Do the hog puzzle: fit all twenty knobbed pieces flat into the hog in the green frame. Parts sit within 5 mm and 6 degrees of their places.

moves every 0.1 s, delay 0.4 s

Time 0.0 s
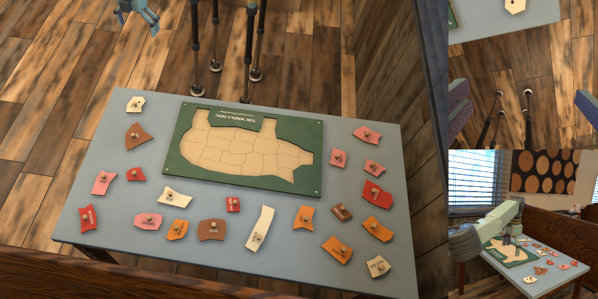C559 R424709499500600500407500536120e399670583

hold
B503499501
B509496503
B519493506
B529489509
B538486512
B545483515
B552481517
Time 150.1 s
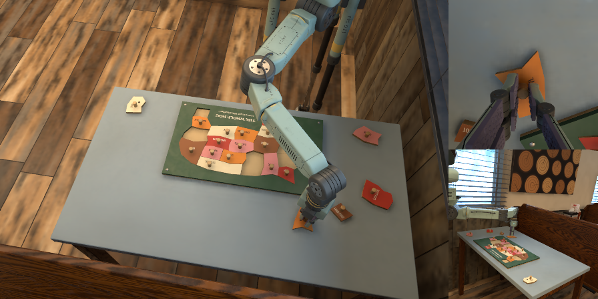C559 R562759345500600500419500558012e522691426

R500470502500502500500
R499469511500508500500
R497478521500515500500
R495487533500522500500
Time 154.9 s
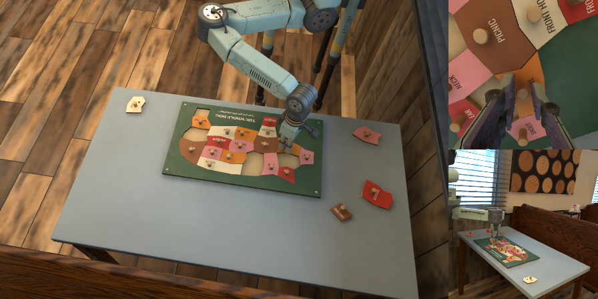C559 R553757411500600500559500581021e489681473

R545497508
R553498510
R557500510
R556500510
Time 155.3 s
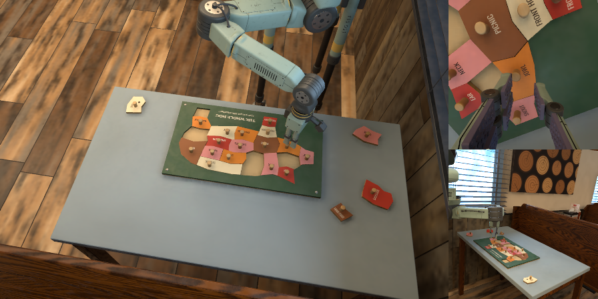C559 R558749412500600500559500581028e490678470

R558500511
R558500510
R557501510
R555501510
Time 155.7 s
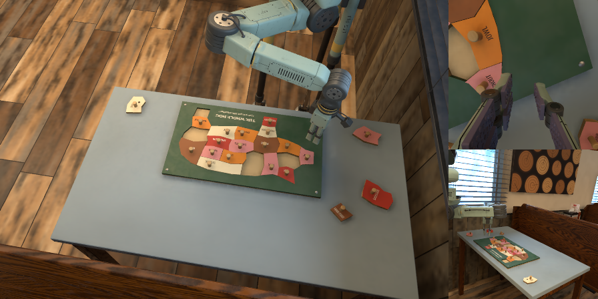C559 R582748416499600500559500581028e502676448

R552502509
R544504508
R534506506
R523507504
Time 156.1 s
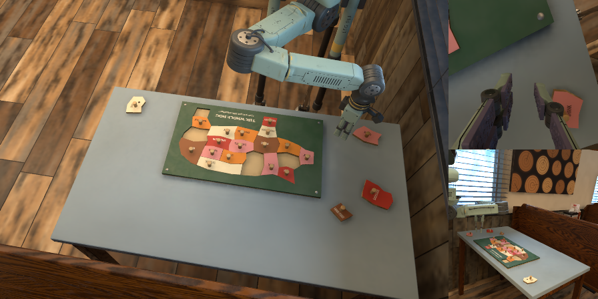C559 R603748420499600500559500581028e515675434

R515506502e514508492
R507504501
hold
hold
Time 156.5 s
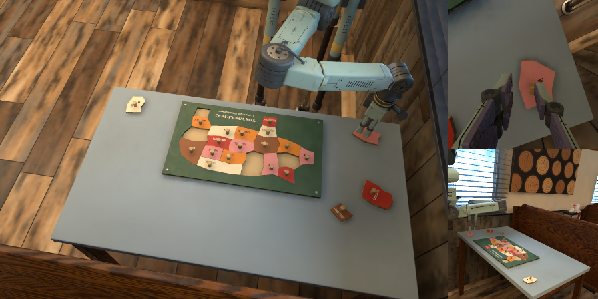C559 R623750423499600500559500581028e535676420

hold
R500508500
R500515500
R500517501
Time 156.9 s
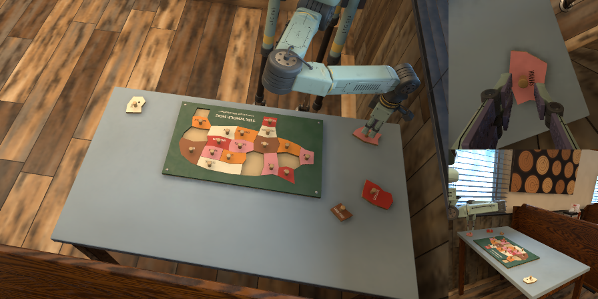C559 R626752424500600500559500581028e537678419

R500513500500500500495
R500508500
R500505500
hold
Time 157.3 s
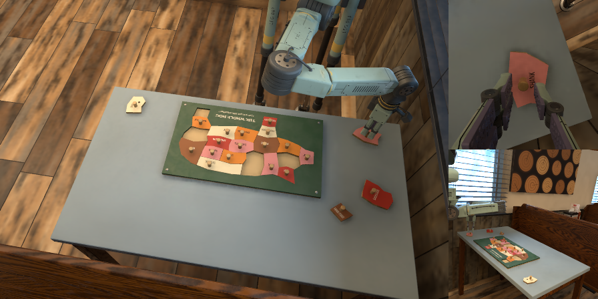C559 R626755424500600500559500581028e537679419

hold
R501499500500500500485
hold
R500500500
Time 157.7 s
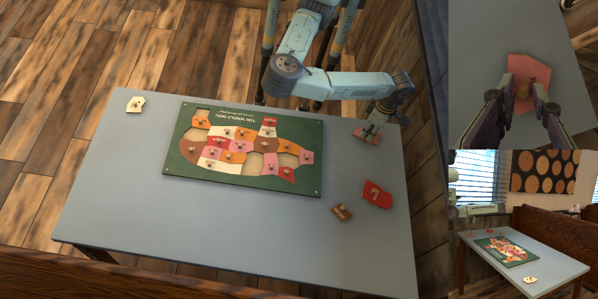C559 R626759424500600500559500581023e537682418

hold
hold
R500500500500500500495
hold
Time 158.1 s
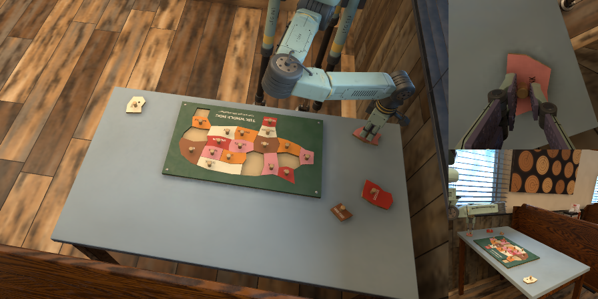C559 R626759424500600500559500581013e538681418

hold
R499485500
R496470500
R486469500500499500500
R474478500500498500500
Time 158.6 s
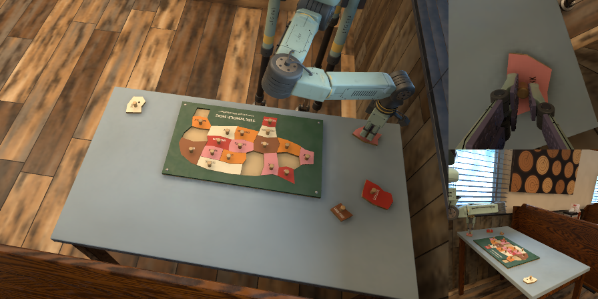C559 R626759424500600500559500581012e538681418

R459487499500497500500
R446492499500496500500
R438497497501495501500
R435499495501495501500e446506551
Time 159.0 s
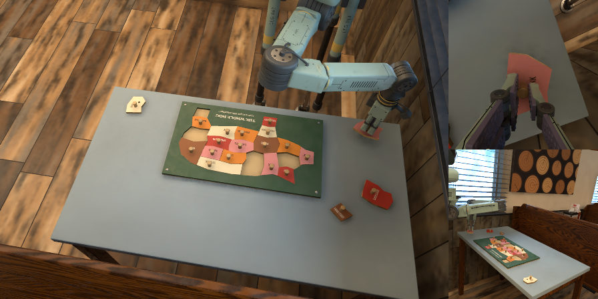C559 R621748424500600500558500582012e531675422

R433500492501495501500
R432501492500495501500
R431501495500495501500
R431500500500495501500
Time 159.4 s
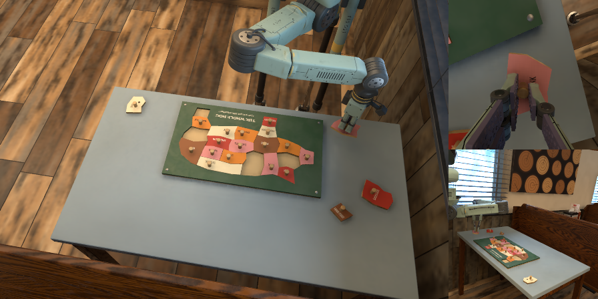C559 R596746422500600500552500585012e508676441

R432500506500495501500
R433500509500495501500
R433500507500495500500
R432500502500495500500e493507556
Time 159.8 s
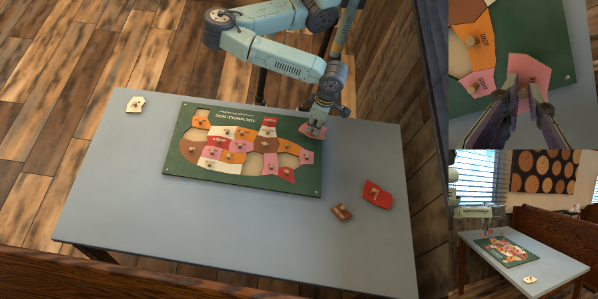C559 R571746421500600500546500589012e494678461

R432500499500495501500e497508545
R431500499500495501500
R433500499500495501500
R432500499500495501500
